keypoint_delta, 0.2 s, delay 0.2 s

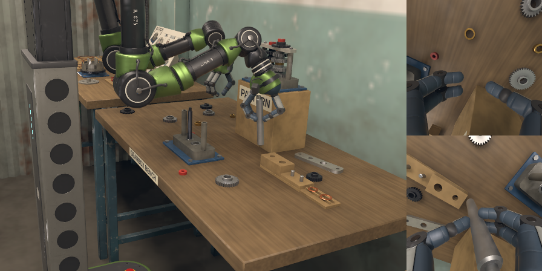R 183 389 1286, -5 100 2, -91 -5 41, 10, tips 0 -13 128, 12 14 131, -12 14 131. L 72 405 1649, -8 99 -8, 69 11 71, 31, tips 0 25 129, 12 -23 130, -12 -24 130. Base. Camera 529, 1 32 95, 100 -3 0

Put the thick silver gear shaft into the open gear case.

R447498537483500507498499487t500507497i500491495m500491495 L540530602505499504509504512t500500500i500500500m500500500 B500500500
